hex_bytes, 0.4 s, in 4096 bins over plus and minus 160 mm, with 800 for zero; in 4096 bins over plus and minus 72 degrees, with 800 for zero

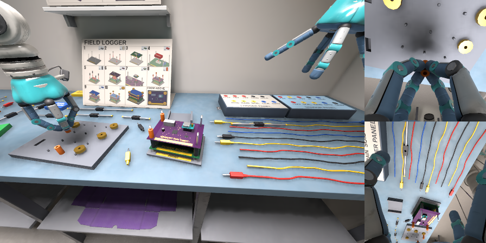R 303 62 304, -13 99 -1, -58 -9 -81, 116, tips 0 -65 123, 95 0 110, 0 65 123, -96 0 108. L -313 189 261, 0 100 0, 62 1 78, 6, tips 0 9 122, 10 0 123, 0 -10 123, -10 0 123. Base. Head 0 34. Camera 268, 0 57 82, 100 0 0

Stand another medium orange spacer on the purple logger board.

80080080080080080014B8008008008008008008008008008008008006129AE5377FB8007A5FFF800800800800800800800800800800800800800800800800800
